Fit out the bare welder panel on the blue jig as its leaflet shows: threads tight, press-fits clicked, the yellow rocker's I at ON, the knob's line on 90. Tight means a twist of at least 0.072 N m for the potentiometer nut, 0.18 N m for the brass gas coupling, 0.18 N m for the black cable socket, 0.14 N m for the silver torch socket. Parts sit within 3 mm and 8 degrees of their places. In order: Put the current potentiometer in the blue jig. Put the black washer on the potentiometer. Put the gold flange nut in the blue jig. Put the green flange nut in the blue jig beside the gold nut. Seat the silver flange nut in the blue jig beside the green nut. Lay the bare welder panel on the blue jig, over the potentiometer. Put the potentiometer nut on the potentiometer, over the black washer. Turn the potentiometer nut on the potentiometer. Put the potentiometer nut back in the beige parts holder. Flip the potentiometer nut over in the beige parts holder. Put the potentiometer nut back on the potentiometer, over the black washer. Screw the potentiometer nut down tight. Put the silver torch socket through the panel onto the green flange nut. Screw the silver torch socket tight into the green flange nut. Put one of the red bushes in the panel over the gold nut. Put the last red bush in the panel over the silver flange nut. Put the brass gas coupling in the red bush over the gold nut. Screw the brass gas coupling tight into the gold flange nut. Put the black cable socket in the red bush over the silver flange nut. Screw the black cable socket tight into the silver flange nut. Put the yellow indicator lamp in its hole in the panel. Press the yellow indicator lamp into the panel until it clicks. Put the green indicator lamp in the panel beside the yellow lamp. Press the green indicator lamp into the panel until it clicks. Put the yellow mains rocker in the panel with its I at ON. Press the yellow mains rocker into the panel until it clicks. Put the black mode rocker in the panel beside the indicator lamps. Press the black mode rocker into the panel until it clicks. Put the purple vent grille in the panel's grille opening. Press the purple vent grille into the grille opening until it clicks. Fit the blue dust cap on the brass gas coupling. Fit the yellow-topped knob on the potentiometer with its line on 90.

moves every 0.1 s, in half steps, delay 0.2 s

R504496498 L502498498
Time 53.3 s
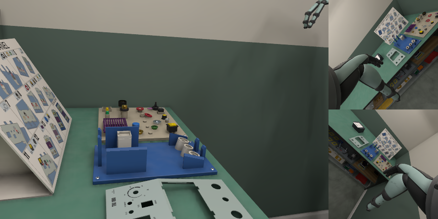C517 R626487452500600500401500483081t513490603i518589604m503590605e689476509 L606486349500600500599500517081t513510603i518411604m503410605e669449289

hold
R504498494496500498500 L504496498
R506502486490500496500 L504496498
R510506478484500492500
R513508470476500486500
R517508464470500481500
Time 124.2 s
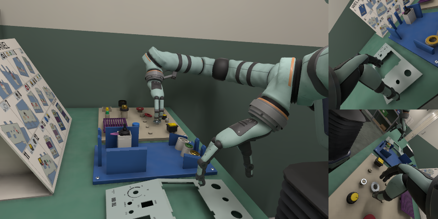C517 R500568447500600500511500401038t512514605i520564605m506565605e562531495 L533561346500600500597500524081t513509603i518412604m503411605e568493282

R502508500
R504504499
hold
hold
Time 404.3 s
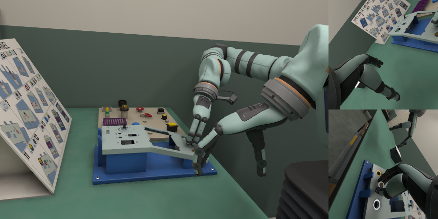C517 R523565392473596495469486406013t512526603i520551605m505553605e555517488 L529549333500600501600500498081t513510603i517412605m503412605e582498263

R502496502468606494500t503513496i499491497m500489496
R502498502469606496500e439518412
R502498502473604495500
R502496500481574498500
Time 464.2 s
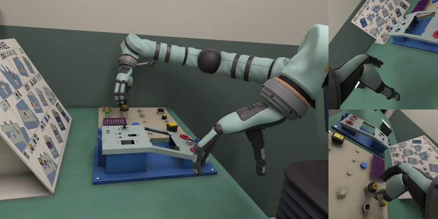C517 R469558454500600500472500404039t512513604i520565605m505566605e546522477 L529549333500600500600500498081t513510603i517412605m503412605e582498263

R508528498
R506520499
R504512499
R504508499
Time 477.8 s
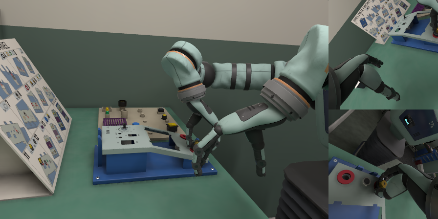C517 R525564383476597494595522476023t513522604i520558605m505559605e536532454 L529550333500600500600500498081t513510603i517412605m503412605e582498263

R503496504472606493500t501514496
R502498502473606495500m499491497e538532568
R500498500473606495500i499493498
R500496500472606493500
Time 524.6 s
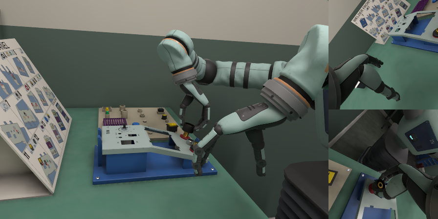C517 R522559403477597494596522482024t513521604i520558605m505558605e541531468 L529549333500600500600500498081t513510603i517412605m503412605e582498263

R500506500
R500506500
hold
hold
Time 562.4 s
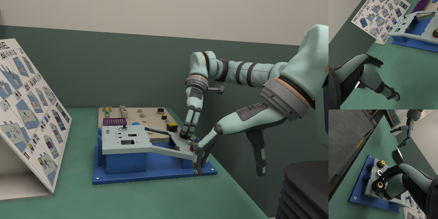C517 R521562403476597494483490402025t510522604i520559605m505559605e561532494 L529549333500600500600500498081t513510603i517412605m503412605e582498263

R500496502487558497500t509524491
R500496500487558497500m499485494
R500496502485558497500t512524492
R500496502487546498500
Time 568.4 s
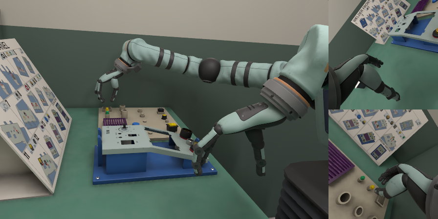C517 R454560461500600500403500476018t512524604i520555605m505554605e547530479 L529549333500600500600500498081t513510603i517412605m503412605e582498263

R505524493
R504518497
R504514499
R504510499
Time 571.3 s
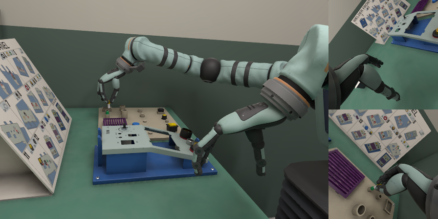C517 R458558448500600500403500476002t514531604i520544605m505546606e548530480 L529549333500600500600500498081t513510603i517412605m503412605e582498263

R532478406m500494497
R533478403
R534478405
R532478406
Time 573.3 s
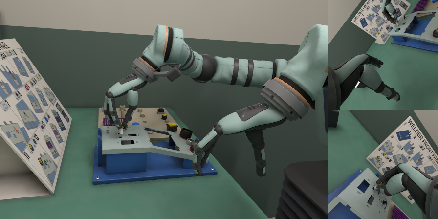C517 R480551379500600500403500476001t512531604i520544605m505547605e535525450 L529549333500600500600500498081t513510603i517412605m503412605e582498263

hold
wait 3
R503498504
hold
hold
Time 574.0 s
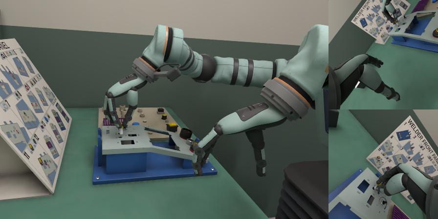C517 R480551379500600500403500476001t512531604i520544605m505547605e535525450 L529549333500600500600500498081t513510603i517412605m503412605e582498263

hold
R503498504497500505500
R506502507488500513500
R506506507484500513500
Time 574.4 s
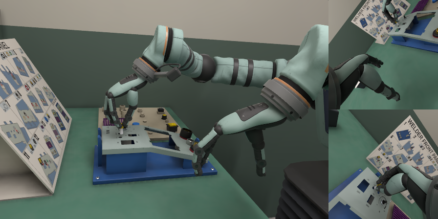C517 R480551379499600499403499476001t512531604i520544605m505547605e535525450 L529549333500600500600500498081t513510603i517412605m503412605e582498263

R505506505
R502506502
R502508498
R502510498t499506498
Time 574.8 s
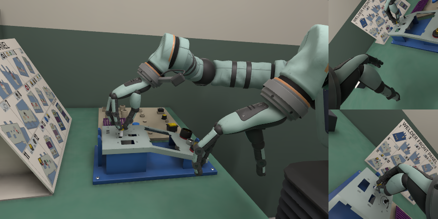C517 R480553380492599492403491476001t512531604i520544605m505547605e536529455 L529549333500600500600500498081t513510603i517412605m503412605e582498263

R500514500t499508497i499498499
R500496502m500494498
hold
Rm500492497
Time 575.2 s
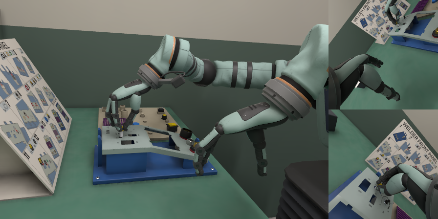C517 R480553380492599492403491476001t512532604i520543605m505547605e536530455 L530549333499600500600501498081t513510603i517412605m503412605e582498263

hold
hold
R504498501
R502500502t500504499i500499500m500495498
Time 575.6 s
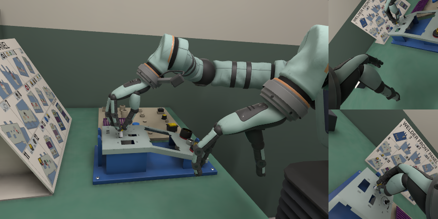C517 R480553380493599492403491476000t512532604i520544605m505547606e536529455 L529549333500600500600500498081t513510603i517412605m503412605e582498263

R502504500
R502510500t500506498i499498499m500494497
R502514500t500507498i499497499m500493497
R502496502
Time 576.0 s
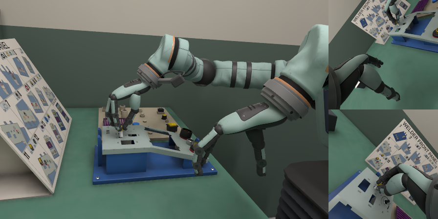C517 R480553380492599492403491476001t512532604i520544605m505547606e536529455 L529549333499600500600501498081t513510603i517412605m503412605e582498263

Rt500506498
Rm500492496
hold
hold
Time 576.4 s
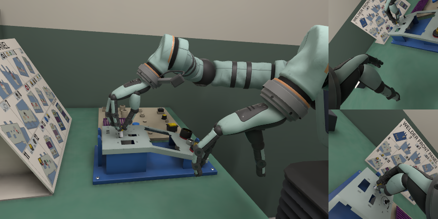C517 R480553380493599492403491476000t512533604i520544605m505547606e536529455 L529550333500600500600500498081t513510603i517412605m503412605e582498263

hold
R502490502
R502482500
Rt500504499i499499500m499495498
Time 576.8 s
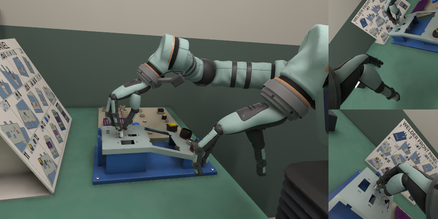C517 R480553380493599492403491476001t512532604i520543605m506547606e536529455 L529549333500600500600500498081t513510603i517412605m503412605e582498263

hold
R502496502t501504499m499494497
Ri500499499m500494497
hold
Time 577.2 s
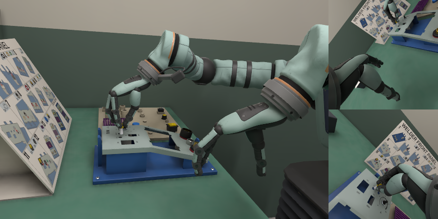C517 R480551380493599492403491476001t512532604i520544606m505547606e536528455 L529549333500600500600500498081t513510603i517412605m503412605e582498263

hold
hold
R504498501500500502500
R504502499503502505500
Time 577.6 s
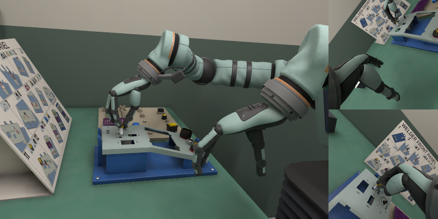C517 R480551380493599492403491476001t513531604i520544605m505547606e536528455 L529549333500600500600500498081t513510603i517412605m503412605e582498263

R504506497503502505500
R502506498502500502500
R500508500
R502508502
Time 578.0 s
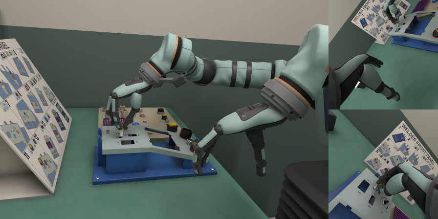C517 R480552379490599494403489477001t513531604i520544605m505547606e536529455 L529549333500600500600500498081t513510603i517412605m503412605e582498263

R502508502
R502508500
R502508500
R502506500
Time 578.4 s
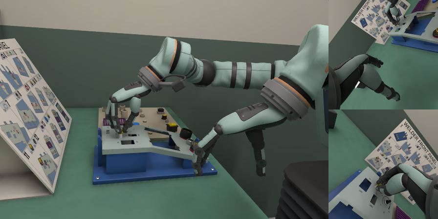C517 R480555379490599494403489477001t513531604i520544605m505547606e536530455 L529549333500600500600500498081t513510603i517412605m503412605e582498263

hold
hold
Rt499505498
Rt500502499i500499500m500497499
Rt500499500i500501500m500501500
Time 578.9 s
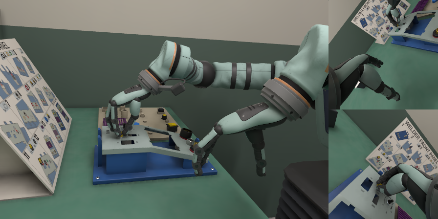C517 R480556379490599494403489477001t513531604i520544605m505547605e536531454 L529549333500600500600500498081t513510603i517412605m503412605e582498263

hold
Rt500498500i500502500m500502500
Rt500498500i500503500m500502500
Rt500496500i500504500m500504500
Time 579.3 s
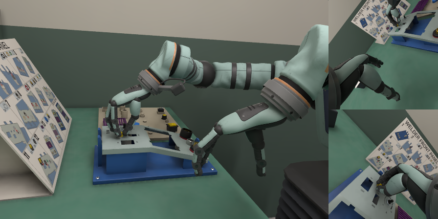C517 R480556379490599494403489477003t513530604i520544605m505548606e536531454 L529549333500600500600500498081t513510603i517412605m503412605e582498263

Rt500497500i500504500
Rt500499500i500505500m500503500
hold
hold
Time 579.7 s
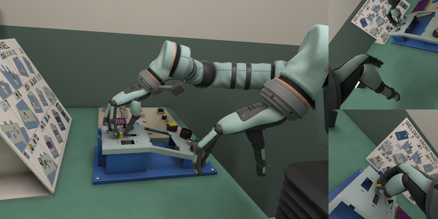C517 R480556379490599494403489477010t513527604i520548605m505551606e536531454 L529549333500600500600500498081t513510603i517412605m503412605e582498263

R502494502
R502488502t500499500
R498482500503500493500
R496478501511500483500
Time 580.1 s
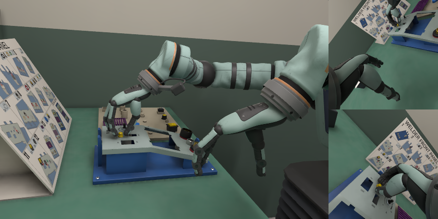C517 R480556379490599494403489477012t513527604i520552605m505553606e536531455 L529549333500600500600500498081t513510603i517412605m503412605e582498263

R498482498511500483500
R500488500
hold
hold
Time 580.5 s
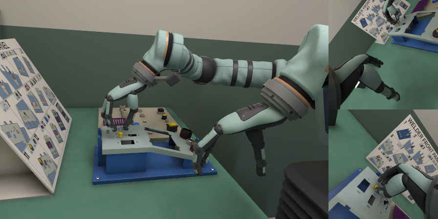C517 R479553379498600499403498476013t513526604i520552605m505553606e535527450 L529549333500600500600500498081t513510603i517412605m503412605e582498263

Rm500499499
R502500500t500504500i500496500m500494499
R502504500
R502506502i500495500
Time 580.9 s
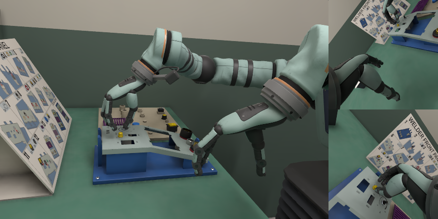C517 R479553379500600500403500476013t513526604i520552605m505552605e535526450 L529549333500600500600500498081t513510603i517412605m503412605e582498263

R502506502t500503500i500495500m500496500
R502506502t500503500i500495500m500496500
R502506502t500503501i500495500m500496501
R502506502t500503500m500497500
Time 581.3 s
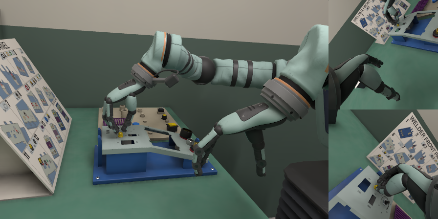C517 R479554379500600500403500476004t513530604i520547605m505547605e535527450 L529549333500600500600500498081t513510603i517412605m503412605e582498263

R502508502t501505498i499497499m500498499
R502510502m500499498
R500514500
R500514500
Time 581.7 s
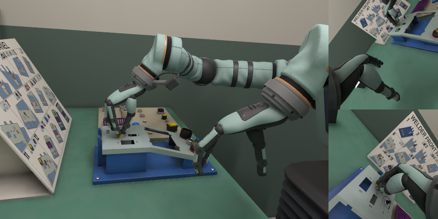C517 R479555379499600500403499476000t513532604i521543606m505543605e535528450 L530549333499600500600501498081t513510603i517412605m503412605e582498263

hold
hold
R500506502t500503499i499499499m500499500
R500500502t500501500i500499500m500499500
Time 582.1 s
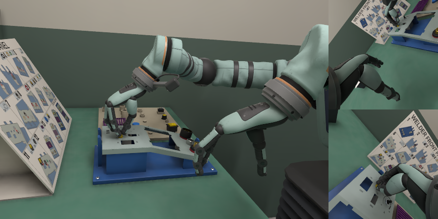C517 R479556379499600500403499476000t513532604i520543605m505544604e535529450 L530549333499600500600501498081t513510603i517412605m503412605e582498263

R500494502t500499500i500501500m500501500
R500488502t500499500i500501500m500502500
R502478502t500498500i500503500m500503500
R502470508t500498500i500504500m500503500
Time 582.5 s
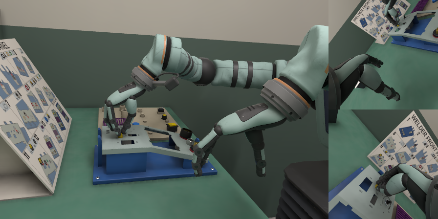C517 R479556379500600500403500476000t512531604i520543605m505544604e535528450 L529550333500600500600500498081t513510603i517412605m503412605e582498263

R493474536t500493500i500510500m500508500
R481482569i500509500m500508501
R474492591t500496501
R471502598
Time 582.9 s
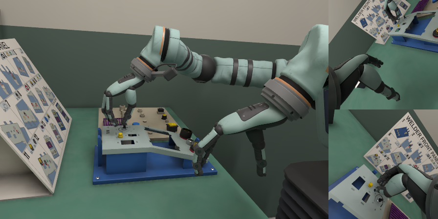C517 R477551384499600500403499476010t512527604i520550605m505549604e535526452 L529549333499600501600501498081t513510603i517412605m503412605e582498263

R471510598m500502500
R473514595m500501500
R473514595
R473514595
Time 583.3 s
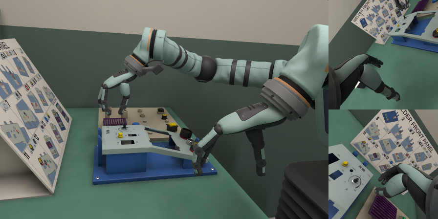C517 R471552406500600500403500476017t512524605i520554605m505554605e540527465 L529549333500600500600500498081t513510603i517412605m503412605e582498263

R473514595
R473514595
R473514595t500499500
R472512593
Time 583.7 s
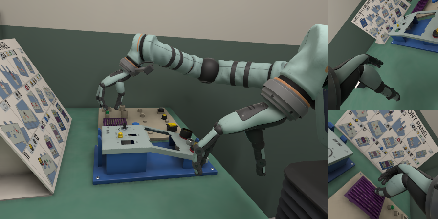C517 R464556427500600500403500476017t512524605i520554605m505555605e544530475 L529549333500600500600500498081t513510603i517412605m503412605e582498263

R476510582
R483510567
R489506547
R493502528
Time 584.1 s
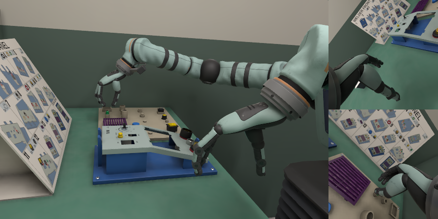C517 R458559444500600500403500476018t512524605i520554605m505555605e547531479 L529549333500600500600500498081t513510603i517412605m503412605e582498263

R497498515
R499496506
hold
hold
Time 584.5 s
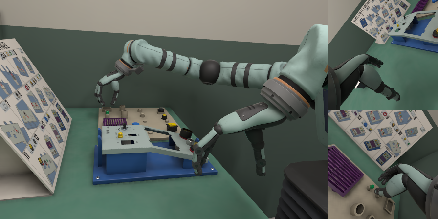C517 R456561452500600500403500476018t512524605i520554605m505555605e548532479 L529549333500600500600500498081t513510603i517412605m503412605e582498263

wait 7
R504496497
hold
hold
hold
